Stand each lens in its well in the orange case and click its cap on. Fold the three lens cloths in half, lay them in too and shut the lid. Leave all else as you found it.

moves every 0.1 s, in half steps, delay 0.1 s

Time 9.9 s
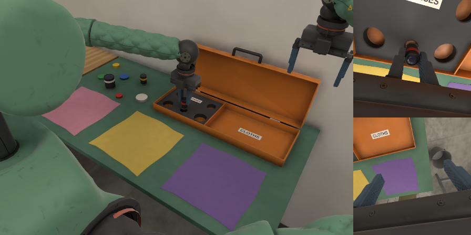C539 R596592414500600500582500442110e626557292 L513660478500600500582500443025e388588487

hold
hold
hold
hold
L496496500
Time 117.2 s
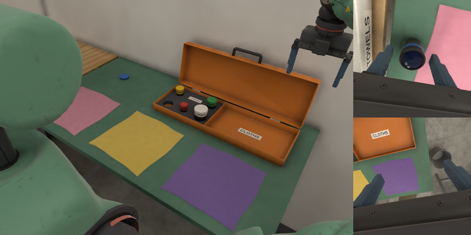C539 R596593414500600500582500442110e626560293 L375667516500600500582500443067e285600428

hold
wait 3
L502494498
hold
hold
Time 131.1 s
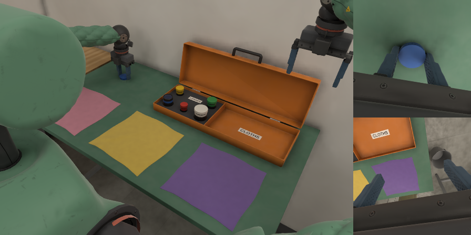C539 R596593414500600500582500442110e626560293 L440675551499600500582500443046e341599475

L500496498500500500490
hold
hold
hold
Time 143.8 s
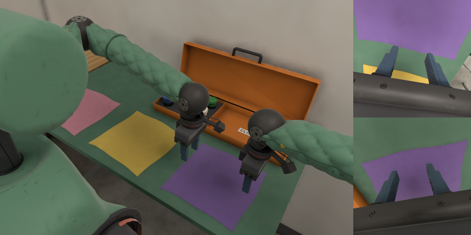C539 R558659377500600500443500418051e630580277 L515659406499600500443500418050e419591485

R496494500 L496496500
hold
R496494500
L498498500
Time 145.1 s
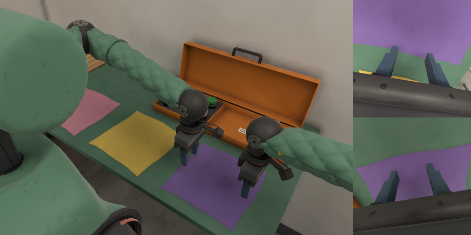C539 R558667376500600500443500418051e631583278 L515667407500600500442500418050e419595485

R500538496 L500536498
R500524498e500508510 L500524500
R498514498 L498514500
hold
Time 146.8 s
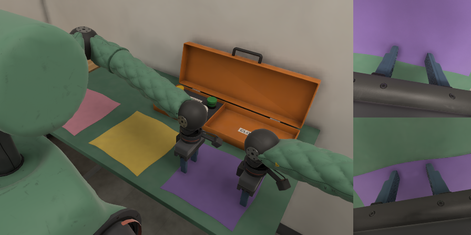C539 R559674376500600500443500418050e631586279 L515675407500600501442500418050e419600485

R498502500500500500494 L498504500498500498494
hold
hold
hold
hold
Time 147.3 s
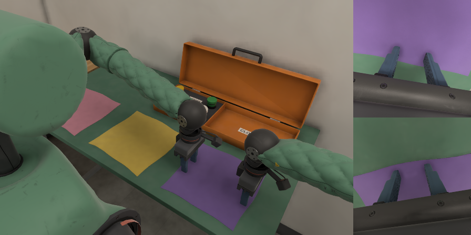C539 R559675376500600500443500418045e631587279 L516675407501600500442500418045e419601485

hold
R498502498500500500494 L498502500500500500493
hold
hold
hold
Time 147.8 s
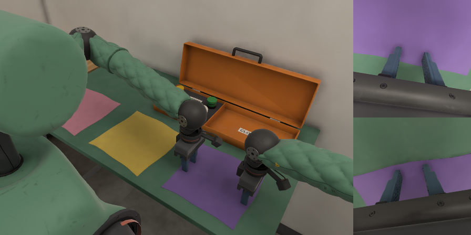C539 R559675376500600500443500418039e631587279 L516675407500600500442500418039e419601485

R498502498500500500493 L496502498500500500494
hold
L498502498500500500497
hold
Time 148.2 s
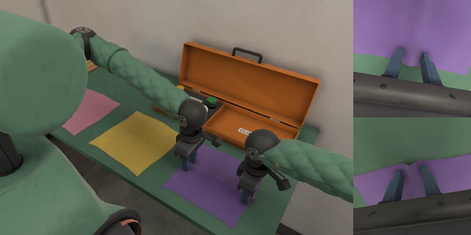C539 R559675376500600500443500418033e631587278 L516675407500600500442500419031e419601485

R498502500500500498493 L498504500500500500496
hold
L498502500500500500497
hold
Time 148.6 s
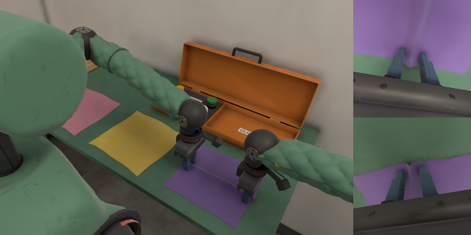C539 R559675376501600500443501418027e631587279 L516675407500600500442500419025e419601485

R498502500500500500494 L496502500500500500495
hold
R498500500500500500497
L496504498
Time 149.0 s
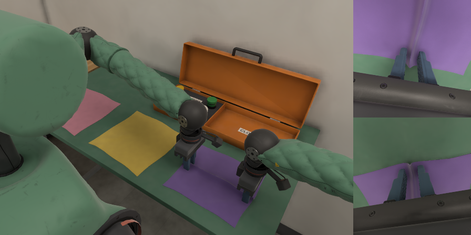C539 R559675376500600500443500418019e631587279 L516675407500600500442500419021e419601485

R498502498500500500495 L496504498500500500494
hold
L498502500
hold
R498502500500500500495 L496502500500500500494
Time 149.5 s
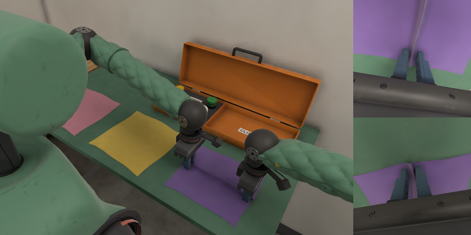C539 R559675376500600500443500418015e631587279 L516675407500600500442500419015e419601485

L496504500
R498502500500500500497
hold
R496502498500500500495 L498502500500498500495
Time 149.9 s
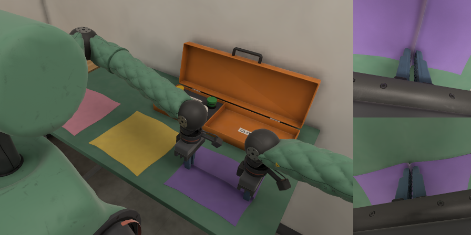C539 R559675376500600500443500418004e631587279 L516675407500600500442500419009e419601485

hold
hold
L496504498
hold
hold
L496502500
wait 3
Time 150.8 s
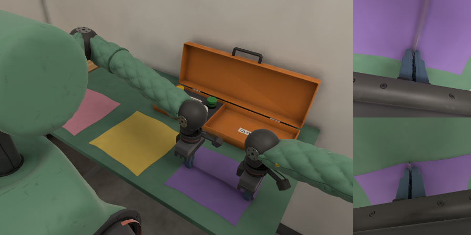C539 R559674376500600500443501418003e631587279 L516675407500600500443500418003e419601485

L498504498
hold
hold
hold
L496502500
hold
hold
L496504498
hold
hold
hold
hold
hold
L496502498
hold
hold
L498504498
hold
hold
hold
hold
L496502498
hold
hold
L496504498
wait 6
L498502498
hold
hold
L496504498
hold
hold
hold
hold
L496502498
hold
hold
hold
L498504498
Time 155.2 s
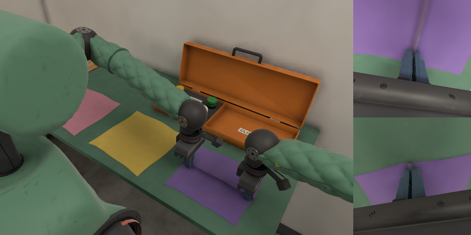C539 R559674376500600500443500418003e631587278 L516675407500600500443500418003e419601485

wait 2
R498500498 L496500498
R496494498 L496494500
R496486498 L498486500
R498474500 L498474498
R498462500 L496462498
R498454500e498478502 L496454500
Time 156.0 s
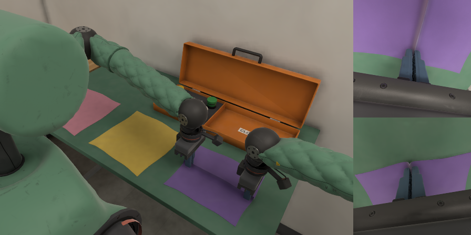C539 R559672376500600500443500418003e631586278 L516672407500600500443500418003e419600485

R498452500e496478502 L498452500
R498452500 L498454500498500500500
R498454500 L496458500
R498448502498502500500 L500448504
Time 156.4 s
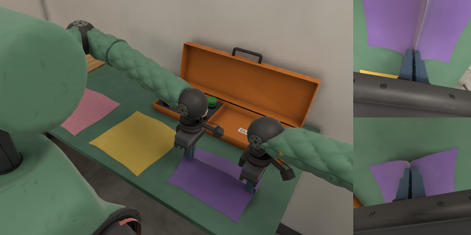C539 R559664376500600500443500418003e630582276 L515664407500600500443500418003e418595485

R500452504 L500452504e498474498
R502456508e498482506 L502456508e496476498
R506456514e498480508 L504454512e496478500
R508456518e498480512 L506456514e496482500
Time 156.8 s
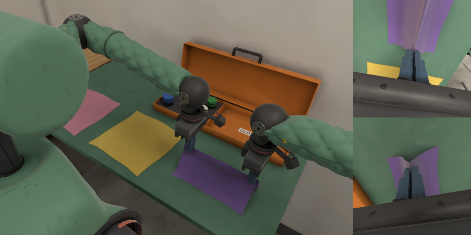C539 R559654377500600499442499419003e630578275 L516654408500600499443499418003e417589485

R506464518e500488512 L504466514
R506472514e500492512 L504472514
R504482510 L504480510
R502488506 L502488506
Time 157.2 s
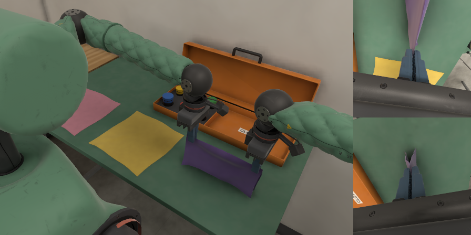C539 R561647380500600499442499419003e629575276 L517647411500600499443499418003e416585485

hold
hold
hold
hold
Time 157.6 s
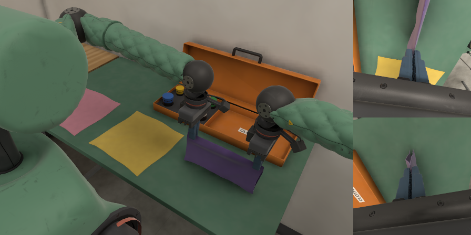C539 R562646381500600499442499419003e629574277 L518646412500600499443499418003e416584485

hold
hold
hold
hold
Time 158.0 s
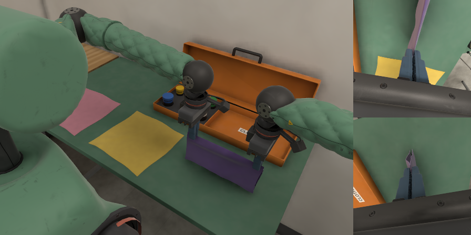C539 R562646381500600499442499419003e629574277 L518646412500600499443499418003e416584485

hold
hold
hold
hold
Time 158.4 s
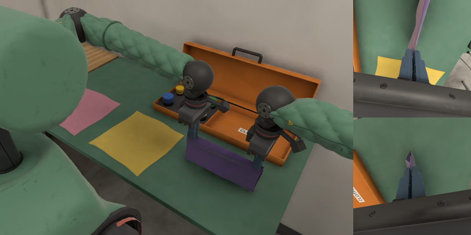C539 R562646381500600499442499419003e629574277 L518646412500600499443499418003e416584485

hold
R500498502 L500496502
R502498508 L502496508
R508498516 L508498516
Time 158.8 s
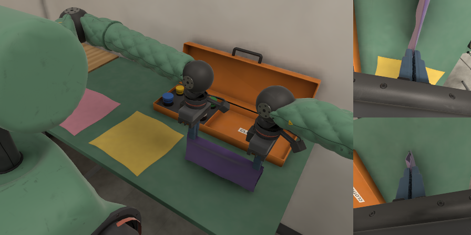C539 R562646381500600499442499419003e629574277 L518646412500600499443499418003e416584485

R514500522 L512500522
R520500530 L520502530
R524500536 L524502536
R526500540502498498500e500498530 L526502540
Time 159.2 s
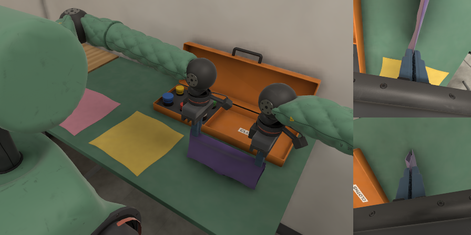C539 R565646386500600499442499418003e630574280 L521646416500600499443499418003e416585485

R526502540e498498532 L526500540
R526502542e498500532 L526500542502500498500
R526500542e500506534 L526500542
R526500540e500504534 L528500540
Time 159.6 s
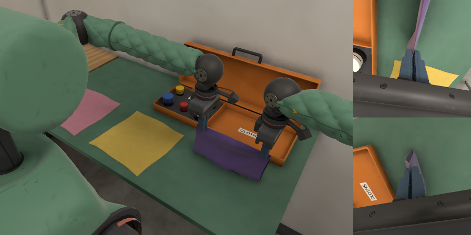C539 R571647394500600500443500418003e629574284 L527647425500600499443499418003e416587485

R526500540e500502536 L528500540
R526504540e498506536 L526504540
R526502542e498506536 L526502542
R526504540e498508536 L526506540
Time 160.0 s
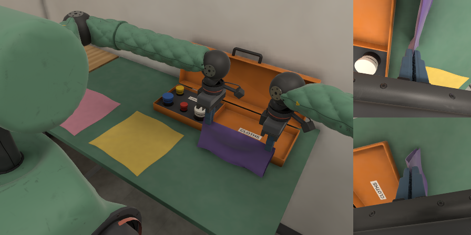C539 R577648403500600500443500418003e629574290 L533648433500600500442500418003e418587485

R526506540e500508538 L526508540
R526512538e500510538 L526512538
R524514538e498510540 L526514538
R524518538 L524518536
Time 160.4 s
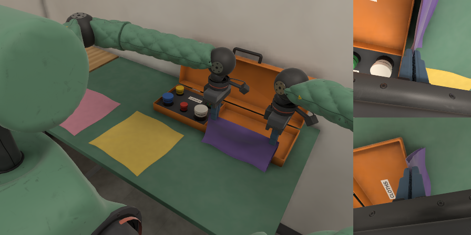C539 R582650411500600500443500418003e629574295 L539650442500600500443500418003e420588485

R522518538 L522520536
R522520536 L524520536
R522520534 L524520536
R524520536 L524520536
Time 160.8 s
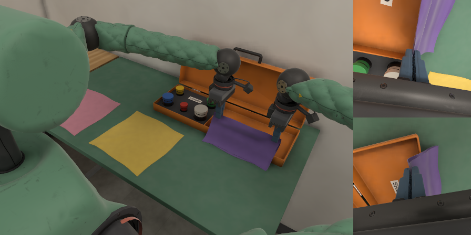C539 R588655419500600500443500418003e628576301 L544655449500600500443500418003e423591484

R524520536 L522522534e524516496
R522520536 L522522534
R522522536 L524520534
R522522536 L522522536
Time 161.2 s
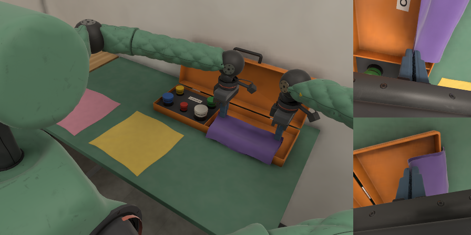C539 R593659426500600500443500418003e628578307 L550659457500600500443500418003e426593484

R524522536 L524522536
R524522534 L522522536
R522522534 L524522534
R520522534e490520542 L522522534
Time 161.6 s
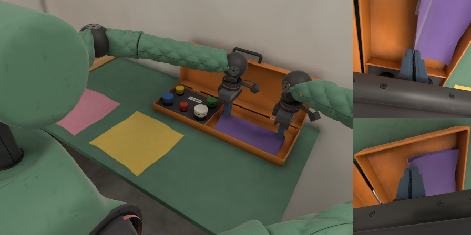C539 R598665434500600500443500418003e627582313 L555665464500600500443500418003e430597483

R522522534e488518544 L522524534e532518492
R518518530e490518540 L518520528
R514512524e492516536 L516510522
R508508514 L508506514
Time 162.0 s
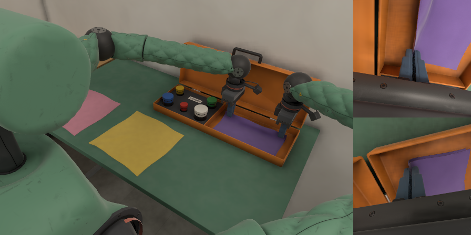C539 R603670441500600500443500418003e625584319 L560670471500600499443500418003e434599482

R506504508 L504506510
R500500504
hold
hold
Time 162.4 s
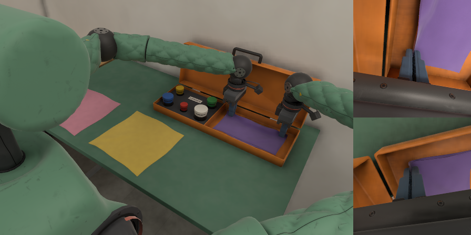C539 R605672443500600500443500418003e625585321 L562672473500600500443500418003e435600481

R498496500
R498496500500500500526 L498498500500500500525
hold
hold
L496496498
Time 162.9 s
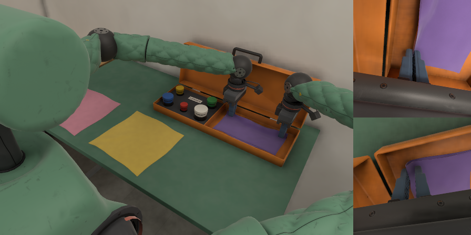C539 R605672443500600500443500418023e625585322 L562672473500600500443500418003e436600481

hold
hold
hold
hold
R498490500 L498490500
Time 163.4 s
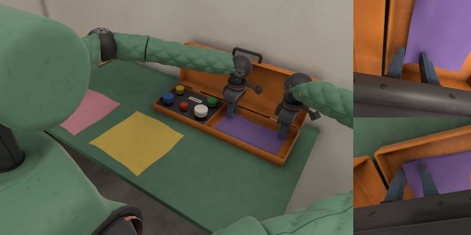C539 R605672443500600500443500418029e625585322 L561671473500600500443500418028e435600482

R498478500500500500503 L498480500500500500504
R496460498 L496460498
R490444492500500500510 L492444494502500500511
R478428480 L478428482
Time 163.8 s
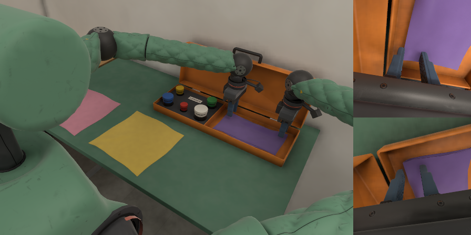C539 R605668443500600500443500418032e625583321 L561668473500600500443500418032e435598482

R464420468500500500506 L464422470500500500506
R448420464e498468484 L446422464e466470508
R434432466e496470492 L436432466e456472508
R418452475e494478506 L420452475e440482512
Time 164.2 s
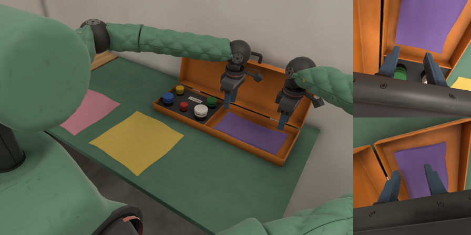C539 R598654438500600500443500418045e626577315 L555654468500600500443500418045e429591483

R408470481500502502500e494488518 L410472483e430494512
R402488485 L402490489500502500500
R402496487500502500503 L400498491500502500503
R398498489 L398498491
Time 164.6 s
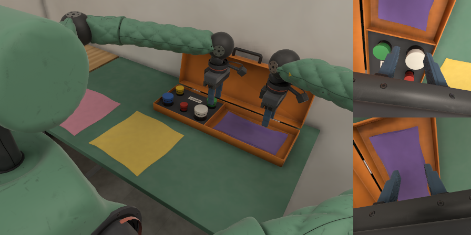C539 R581647433500600501442500419045e625572315 L538647464501600501442501418045e413587486

R398496489 L400498491498502502500
R398496489e482492550 L398498491e414504501
R400496489498502502500e480490552 L400498491
R400496489 L402496491
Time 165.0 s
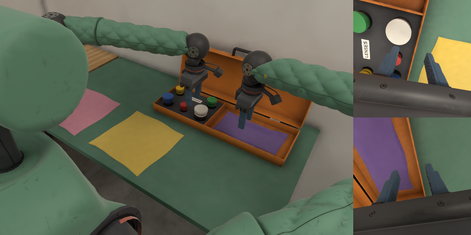C539 R560647431500600501442501419048e622570322 L518647462500600500441500419048e394588486

R398498487500502500500 L400498491500502500500
R400498487 L402498491
R402498487 L402498489
R398498487e470492564 L400498489e408506481
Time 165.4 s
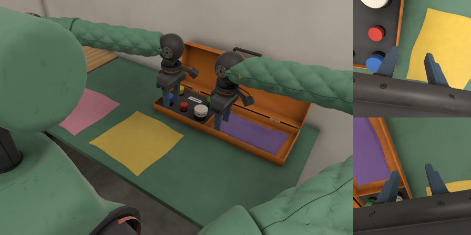C539 R540647428500600500440501420048e618567332 L498647460501600500440501420048e374589485

R400498487500502502500e466490564 L400498489500502502500
R400496487 L402496489
R402498487500502500503 L402498489500502502503
R400498487 L402496491
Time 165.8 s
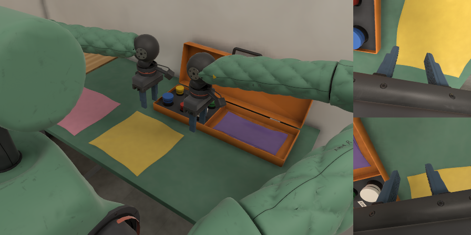C539 R520647426500600500440500420048e611564344 L477647458501600501440501420048e353590479

R404500487 L404500491
R406514485e454504570 L408514489
R418528487500502502500e456512566 L418530489500502500500
R442542490e466524554 L442542490
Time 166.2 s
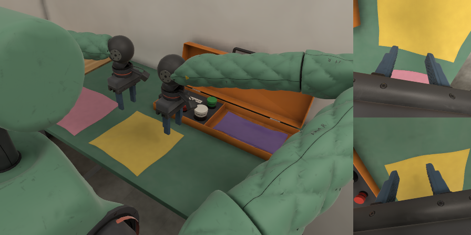C539 R499648424501600500439501420051e602562358 L457648456500600501439501420051e332593470

R466546494 L468546494
R484540494 L486538496
R494524496 L494522496
R496508496 L496508496
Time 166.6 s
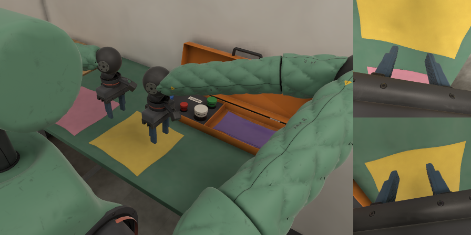C539 R491657423500600500439500421051e597566366 L449658455500600500439501421051e324597465

R498500496
hold
hold
hold
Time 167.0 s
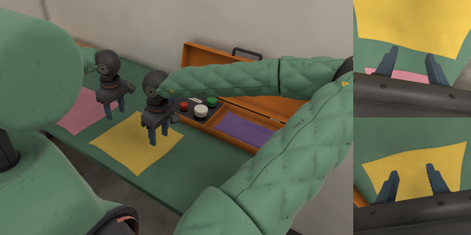C539 R490659422500600500439500421051e597567366 L448659455500600501439501421051e323598465

hold
R502498498 L502496496
R504498496 L504496496
L504496496
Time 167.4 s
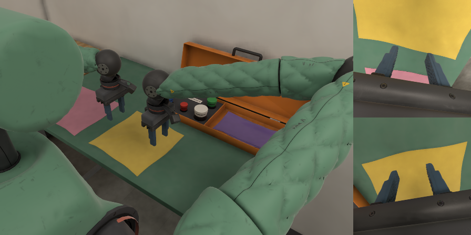C539 R490659422500600500439500421051e597567366 L448659455500600500439501421051e323598465

hold
hold
R500502498 L500502496e506496504
R500508498 L500508496
R500518498 L502518498
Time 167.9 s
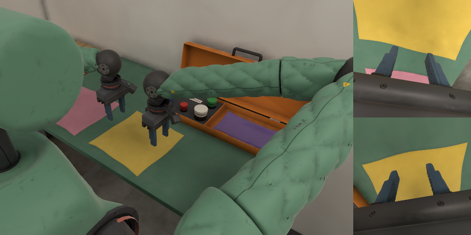C539 R491659422500600500439500421051e597567366 L448659455500600500439500421051e323597465

R498532496 L500532498
R498542498 L500540500
R498548498 L500546500498502500500
R500546498500502498500 L500544498
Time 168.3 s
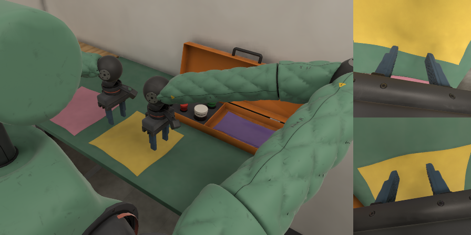C539 R490665422500600500439500421051e597570368 L449665455500600500439500421051e324599466

R500536498 L500534498
R500522498 L500522496
R500512496 L500512498
R500506496 L500504498
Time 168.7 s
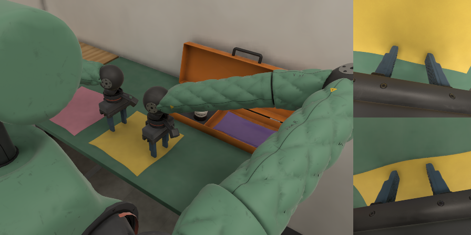C539 R490673422501600500438500422051e596575371 L448673455500600499438499422051e324602466

L500500498
hold
R500498498500500500497
hold
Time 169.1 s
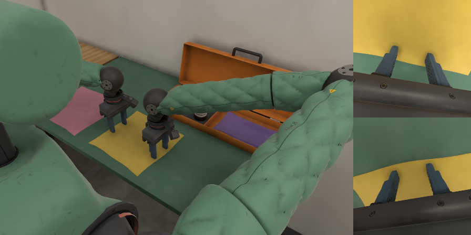C539 R490674422501600500438500422051e596576371 L448674455500600499438500422051e324602466

hold
L500498496
R500500498 L500500496
L500502498
R500502498 L500502498500500500497
R500502498502500500496 L500502498500500500493
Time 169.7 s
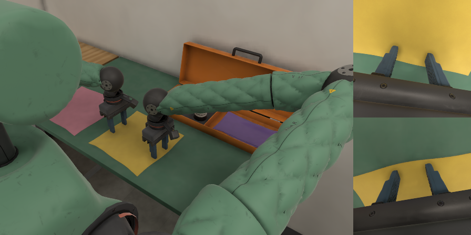C539 R490674422501600500438500422048e596576371 L448675455500600500438500422051e324602466

hold
R502502498500500500495 L500504498500500500497
L500502498
R502502500500500500493 L500502498500500500494
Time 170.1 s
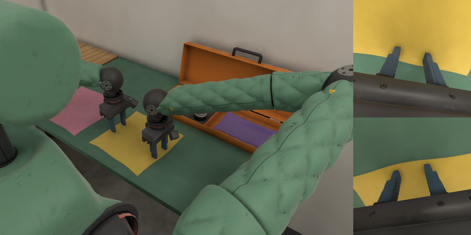C539 R490674422501600500438500422044e596576371 L448675455500600500438500422042e324602466

hold
R500502498500500500497
hold
R500502498502500500494 L500502498500500500492
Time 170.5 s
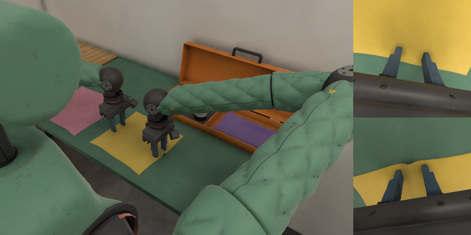C539 R490674422501600500438500421035e596576371 L448675455500600500438500422037e324602466

hold
hold
hold
R500502498500500500493 L500500498500500500492
